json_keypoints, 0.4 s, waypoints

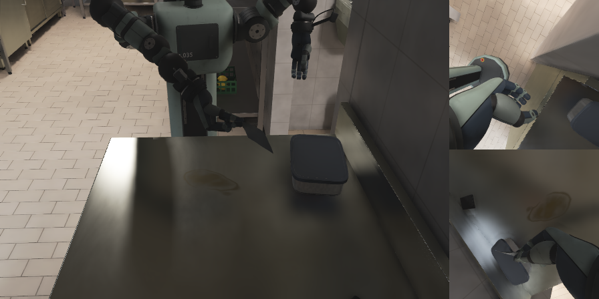R 693 5 1017, 50 86 -3, 24 -17 -95, 0, tips 12 34 106, 14 43 105, 5 37 56, -8 35 50. L 462 252 1023, 80 -31 -51, 47 -20 86, 22, tips 13 -22 104, 18 -57 105, 4 -56 105, -11 -57 102. Camera 1465 -193 1471, -81 18 -55, 21 98 0
{"right": {"points": [633.1, -99.1, 1020.9, 691.0, 6.3, 1026.9, 695.9, 2.8, 1007.8], "thumb": [11.6, 34.0, 105.9], "index": [13.9, 43.1, 105.5], "middle": [5.3, 36.7, 56.3], "ring": [-8.2, 34.8, 49.8]}, "left": {"points": [366.2, 290.0, 1084.2, 472.2, 248.3, 1041.1, 452.3, 256.5, 1004.8], "thumb": [12.8, -21.7, 104.3], "index": [18.0, -56.6, 104.8], "middle": [3.8, -56.5, 105.0], "ring": [-10.5, -57.1, 102.1]}}

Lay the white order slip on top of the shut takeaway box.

{"right": {"points": [658.3, 26.6, 1020.6, 718.7, 130.6, 1026.7, 725.5, 125.7, 1007.9], "thumb": [13.5, 44.9, 103.0], "index": [15.6, 34.3, 102.9], "middle": [5.3, 36.6, 56.1], "ring": [-8.2, 34.9, 49.8]}, "left": {"points": [366.1, 290.4, 1084.1, 472.2, 248.6, 1041.1, 452.2, 256.8, 1004.8], "thumb": [12.8, -21.8, 104.3], "index": [18.1, -57.0, 105.1], "middle": [3.8, -56.4, 105.0], "ring": [-10.5, -57.1, 102.0]}}
